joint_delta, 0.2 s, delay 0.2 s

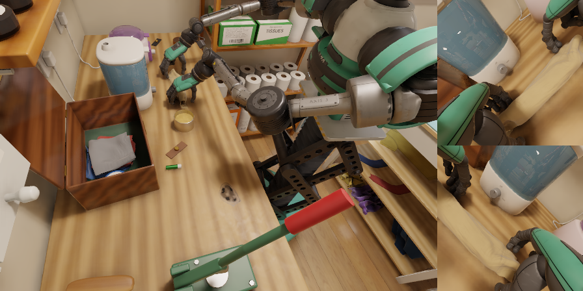R joints 51 65 -65 82 83 -36 -13, 546 -365 17, 2 0 -100, 92 40 2, 63, tips 15 8 124, 24 86 125, 6 86 125, -10 40 66, -21 39 60. L joints 63 -10 -86 62 22 -73 78, 501 -183 17, 3 0 -100, -100 3 -3, 60, tips 15 -9 124, 21 -84 125, 4 -85 125, -13 -85 122, -27 -87 109. Torso joints 323. Base. Camera 456 536 614, -11 -62 -78, -99 6 10

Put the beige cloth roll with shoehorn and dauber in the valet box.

R500500500500500500500493t500504500i500497500m500497500r500501500l501500500 L500500500499500500500491t501491500i500505500m500503500r500504500l499504500 B500500500
